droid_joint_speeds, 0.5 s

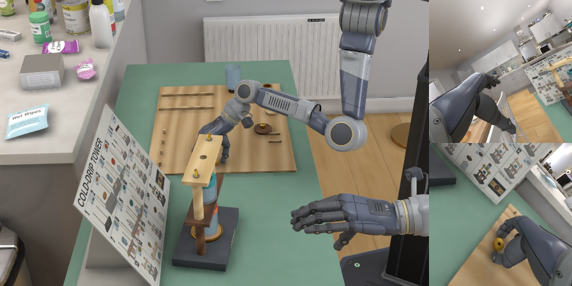R joints -4 29 96 97 -2 -68 -49, 281 -554 24, 0 0 -100, 64 -77 0, 42, tips 15 18 124, 24 75 125, 6 75 125, -10 40 66, -22 39 60. L joints 4 63 -36 38 107 -47 -67, 712 -66 289, 26 -68 -69, -43 56 -71, 96, tips 15 12 123, 21 -106 124, 4 -106 125, -13 -107 122, -28 -104 102. Torso joints 621. Base. Camera 1501 203 1013, -72 -44 -54, -50 86 -3

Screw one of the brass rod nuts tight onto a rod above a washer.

[0.00, -0.01, 0.00, 0.00, 0.01, 0.00, 0.00, 0.72, 0.000, 0.009, 0.000, 0.000, -0.012, 0.000, 0.001, -0.013, 0.000, 0.000, 0.000, 0.000, 0.000, 0.000, 0.000, 0.00, 0.00, 0.00, 0.00, 0.00, 0.00, 0.00, 0.00, 0.000, 0.000, 0.000, 0.000, 0.000, 0.000, 0.000, 0.000, 0.000, 0.000, 0.000, 0.000, 0.000, 0.000, 0.000, 0.000, 0.000, 0.000, 0.000]
